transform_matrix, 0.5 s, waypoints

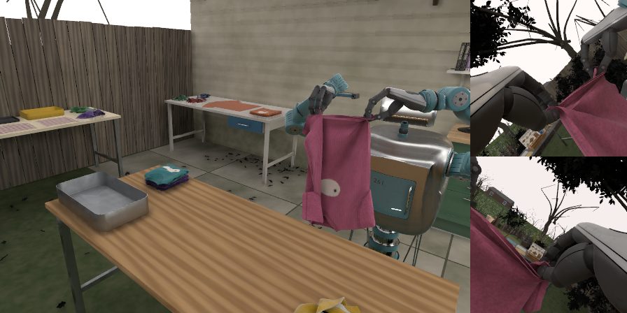R 586 -174 1371, 67 12 -73, 74 -7 67, 0, tips 16 42 123, 21 56 124, 4 56 124. L 593 0 1388, 45 -56 -70, -43 55 -72, 0, tips 15 -42 123, 21 -56 125, 4 -55 124. Base. Camera 1528 270 1576, -72 -61 -34, -65 76 2
right matrix: -0.030 0.740 0.672 0.586 0.991 -0.065 0.116 -0.174 0.130 0.670 -0.731 1.371; gripper: 0.000; thumb: 0.016 0.042 0.123; index: 0.021 0.056 0.124; middle: 0.004 0.056 0.124
left matrix: -0.780 -0.434 0.450 0.593 -0.625 0.545 -0.558 0.000 -0.003 -0.717 -0.697 1.388; gripper: 0.000; thumb: 0.015 -0.042 0.123; index: 0.021 -0.056 0.125; middle: 0.004 -0.055 0.124
base: 0.000 0.000 0.000

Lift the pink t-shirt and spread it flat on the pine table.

right matrix: -0.209 0.632 0.746 0.564 0.972 0.051 0.229 -0.134 0.107 0.773 -0.625 1.331; thumb: 0.016 0.049 0.121; index: 0.021 0.050 0.122
left matrix: -0.781 -0.399 0.480 0.600 -0.624 0.499 -0.601 0.004 0.000 -0.769 -0.639 1.420; thumb: 0.016 -0.050 0.120; index: 0.021 -0.050 0.123
